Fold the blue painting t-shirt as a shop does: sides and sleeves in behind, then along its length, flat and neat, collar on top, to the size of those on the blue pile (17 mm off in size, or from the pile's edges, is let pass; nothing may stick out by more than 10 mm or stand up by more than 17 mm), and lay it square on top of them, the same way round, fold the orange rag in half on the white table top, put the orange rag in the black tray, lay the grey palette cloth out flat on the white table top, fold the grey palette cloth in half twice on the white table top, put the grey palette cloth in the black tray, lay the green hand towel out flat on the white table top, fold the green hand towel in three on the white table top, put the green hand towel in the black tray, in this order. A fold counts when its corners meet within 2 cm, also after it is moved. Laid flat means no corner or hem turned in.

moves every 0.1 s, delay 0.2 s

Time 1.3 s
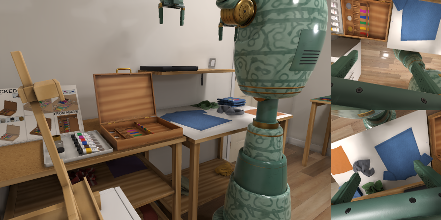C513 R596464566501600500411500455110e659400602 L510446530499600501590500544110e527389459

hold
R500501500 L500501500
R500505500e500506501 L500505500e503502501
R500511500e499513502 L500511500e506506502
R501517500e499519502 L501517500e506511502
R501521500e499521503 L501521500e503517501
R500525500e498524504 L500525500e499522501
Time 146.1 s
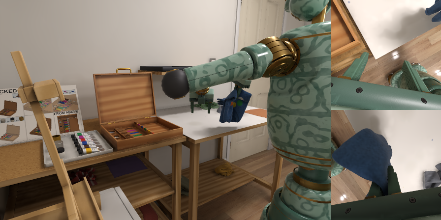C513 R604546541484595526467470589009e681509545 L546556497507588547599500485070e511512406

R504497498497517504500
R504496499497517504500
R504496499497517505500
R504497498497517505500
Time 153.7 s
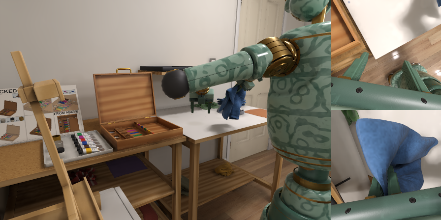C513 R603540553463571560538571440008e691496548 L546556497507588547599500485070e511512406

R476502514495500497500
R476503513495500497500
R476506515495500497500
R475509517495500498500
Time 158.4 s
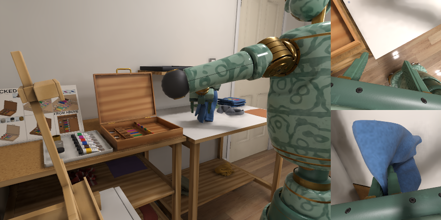C513 R567551576475588540547547425008e651500535 L546556497507588547599500485070e510512406

R507512490504500503500
R507511490504500503500
R506511489504500503500
R507512488504500502500e512504505
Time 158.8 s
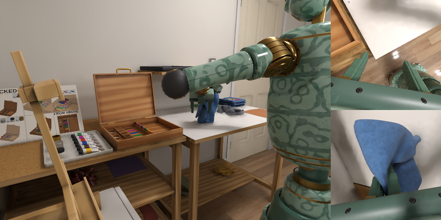C513 R569554573473586543546551427008e656503537 L546556497507588547599500485070e511512406

R507511488505500503500
R508510489505500503500
R508511488505500503500
R507511488505500503500
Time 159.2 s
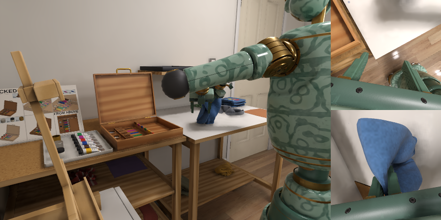C513 R572559568469581549544558431008e661505540 L546556497507588547599500485070e510512406

R507512488505500503500
R507511490504500503500
R506511490504500502500
R506511490504500502500
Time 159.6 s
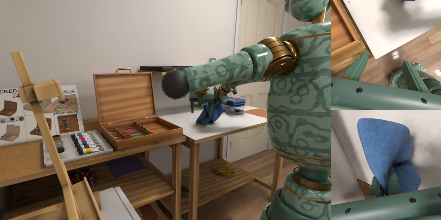C513 R575564563465576555541565436008e665509540 L546556497507588547599500485070e510512406

R506511490504501503500
R507512490504500503500
R507511490505500503500
R506510490504500502500
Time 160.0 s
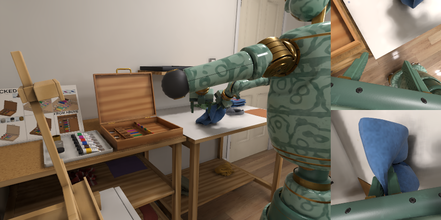C513 R578569559463571559538570439008e668513540 L546556497507588547599500485070e510512406

R503506493
R501502498501500501500
hold
hold
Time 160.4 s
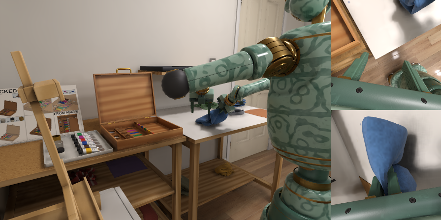C513 R580573556461567563536574443008e670518539 L546556497507588547599500485070e510512406

hold
hold
hold
R500498500
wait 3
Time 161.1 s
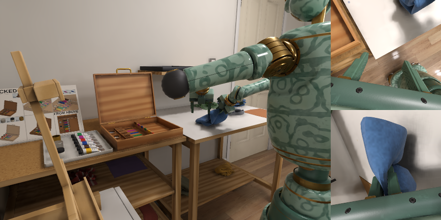C513 R580573556460567563536574443008e670518539 L546556497507588547599500485070e510512406

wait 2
R505500493502500502500
R509501486505500503500
R511501483506500503500e506508498
R510501483506501503500e505508498
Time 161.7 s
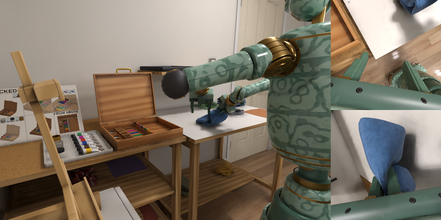C513 R581573554459565564535576445008e670518539 L546556497507588547599500485070e510512406

R510501483505501503500
R510501483505500504500
R510501485506500504500
R509504487506500503500
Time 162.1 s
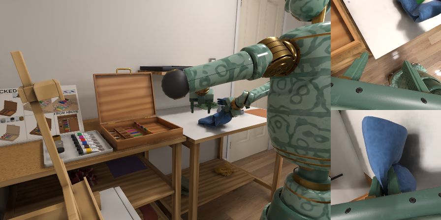C513 R585574547457558569531581451008e673522538 L546556497507588547599500485070e511512406

R507504488505500503500
R507504488505500503500
R508504488506500503500
R508503488506500503500
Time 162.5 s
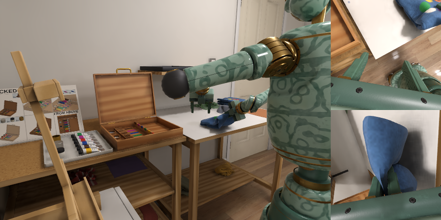C513 R589575541454550573527586457008e675528536 L546556497507588547599500485070e511512406

R508503488505500504500e502509494
R507504489505500504500
R505506491507500504500
R504509494508500504500
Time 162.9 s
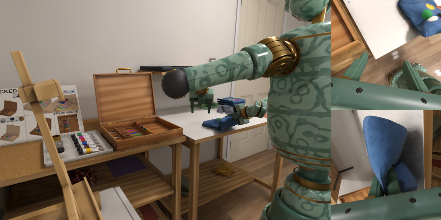C513 R592577536451542576522591464008e677533534 L546556497507588547599500485070e511512406

R503510495508500505500
R503510495508500505500
R503509495508500505500
R504510495508500505500
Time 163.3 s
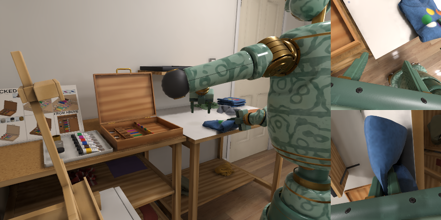C513 R594581534449531581516595474008e677538530 L546556497507588547599500485070e511512406

R504512495509500506500
R503515495510500506500
R502516495510500506500
R503515496510500506500
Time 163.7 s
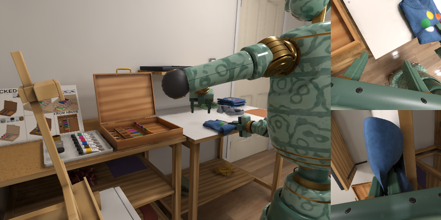C513 R595586532447516584508599486008e677544525 L546556497507588547599500485070e511512406

R502509497
hold
hold
hold
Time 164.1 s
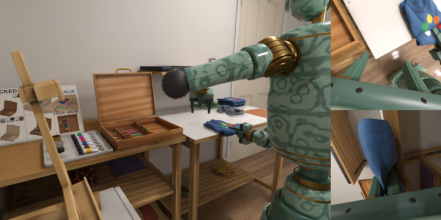C513 R596590530447503585501600498008e675549519 L546556497507588547599500485070e511512406

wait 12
L501500502499500500540
L508501511496499501500
L515503522493498501500
L518504527492498501500
R501501500500500500500 L519504528491499501500
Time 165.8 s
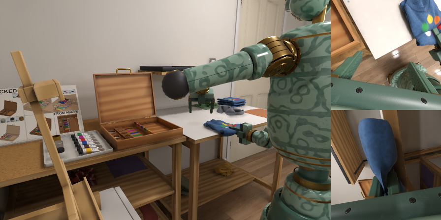C513 R596591530447503585502600498008e675549519 L547556499507589545599500486108e511513410

Re497497502 L519503527491499501500
L519503528492498502500
L518503527492498502500
L518503527492498501500
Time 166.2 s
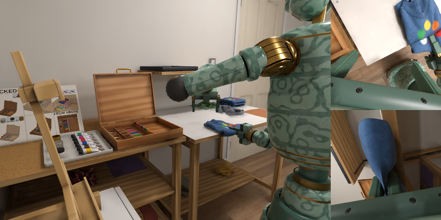C513 R596591530447503585501600498008e675549519 L555558511505594533599499488110e514518432

L518503527492498501500
L518503527492499501500
L519503527492499501500
L519503527492498501500
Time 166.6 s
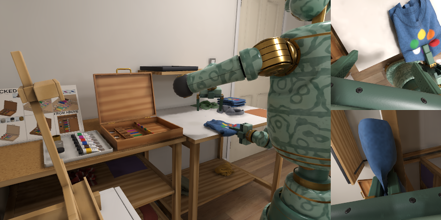C513 R596591530447503585502600497008e674549519 L563560523502598521600500491110e522518452

L518503526492498501500
L517502525492499501500
L511501515
L504500505
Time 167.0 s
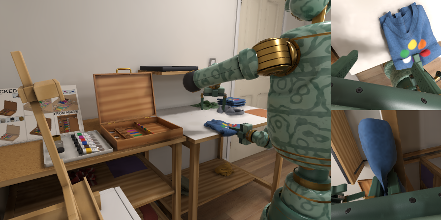C513 R596591530447503585502600497008e674549519 L570561534501600508600500493110e534515468

hold
L500499499500499500500
hold
hold
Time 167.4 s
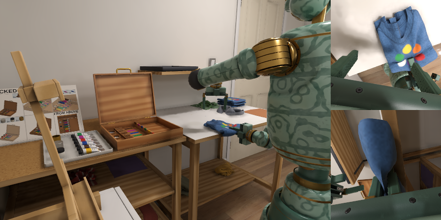C513 R596591530447503585502600497008e674549519 L573562538500600504600500494110e539513473

hold
hold
hold
hold
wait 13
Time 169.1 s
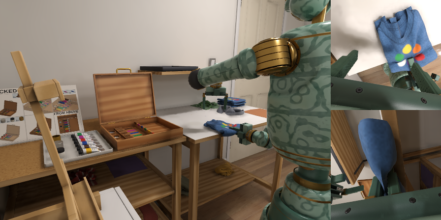C513 R596591530447503585502600497008e674549519 L573562538500600503600500494110e539513473

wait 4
L505505504501494500460
L510510508503487501460
L512513509503483501460
R500499500 L512512509503483501460
L512512509503484501463
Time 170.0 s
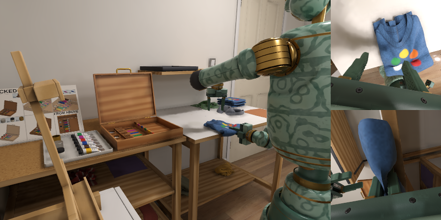C513 R596591530447503585502600497008e674549519 L576565541499600506600501507066e540514474

L512512508503484501500
L512512508504483501500
L513512509504483501500
L512512509503484501500
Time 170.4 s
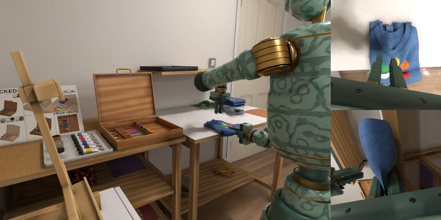C513 R596591530447503585502600497008e674549519 L581570544496600509595501531016e546516477

L512512508503485500500
L508513505502490500500
L504514501
L502514499
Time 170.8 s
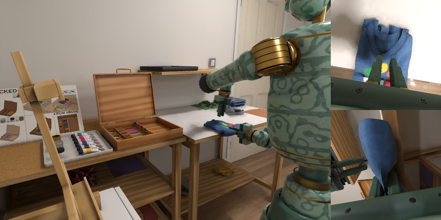C513 R596591530447503585502600497008e674549519 L586576548493599512585500552016e552518480

L501513499
L501511500
L501509500
L501508500
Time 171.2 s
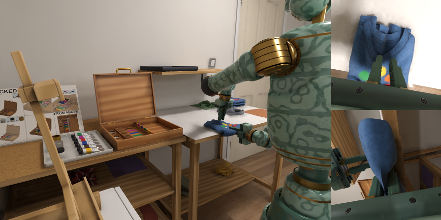C513 R596591530447503585502600497008e674549519 L587582548493599512585500553016e554521480

L500508499
L500508499
L500508500
L501508500
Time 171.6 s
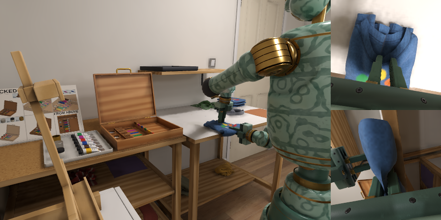C513 R596591530447503585502600497008e674549519 L587586548493599512585500553016e555523479

L500508500
hold
hold
hold
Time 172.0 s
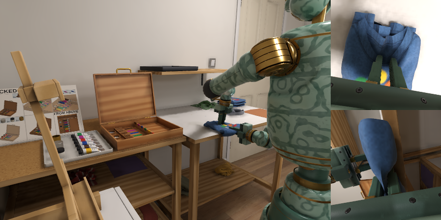C513 R596591530447503585502600497008e674549519 L587589548493599512585500553016e556525479

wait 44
L500501500500500500529
hold
hold
L501500499
